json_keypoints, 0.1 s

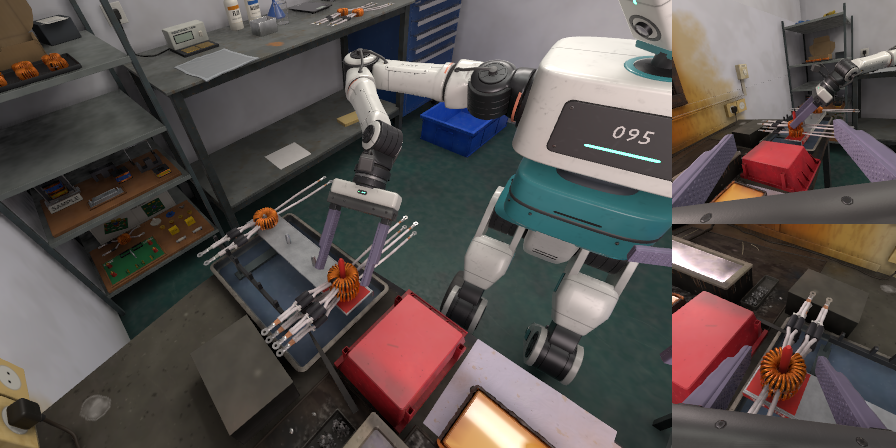R 490 -320 119, 75 13 -65, 17 -99 0, 84. L 388 82 251, 32 -95 -7, -95 -32 1, 128. Camera 759 -81 616, -52 -47 -71, -60 80 -9
{"right": {"points": [400.3, -335.7, 197.2, 481.3, -268.7, 119.3, 498.9, -371.5, 119.1]}, "left": {"points": [349.8, 195.2, 259.0, 317.5, 58.1, 251.3, 457.8, 105.1, 249.7]}}

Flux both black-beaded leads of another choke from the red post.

{"right": {"points": [402.6, -335.6, 181.6, 483.7, -268.7, 103.7, 501.3, -371.4, 103.6]}, "left": {"points": [349.7, 195.2, 259.0, 317.4, 58.2, 251.3, 457.8, 105.2, 249.7]}}
